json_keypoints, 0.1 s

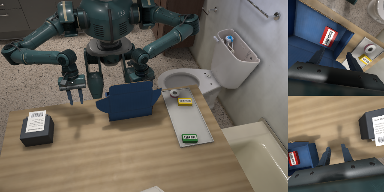R 485 -218 143, 35 0 -94, -2 -100 -1, 34. L 466 105 118, 9 9 -99, -24 97 7, 70. Base. Camera 1167 -98 924, -63 19 -75, 24 97 4
{"right": {"points": [443.2, -217.5, 255.4, 486.0, -190.9, 143.2, 484.7, -244.9, 142.9]}, "left": {"points": [454.7, 94.2, 237.4, 455.2, 148.8, 121.6, 476.3, 62.0, 115.4]}, "base": [0.0, 0.0, 0.000]}

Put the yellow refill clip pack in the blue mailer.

{"right": {"points": [443.3, -217.4, 255.3, 486.1, -190.9, 143.1, 484.8, -244.9, 142.8]}, "left": {"points": [435.6, 122.2, 224.5, 435.4, 185.3, 113.0, 484.6, 110.7, 106.7]}}
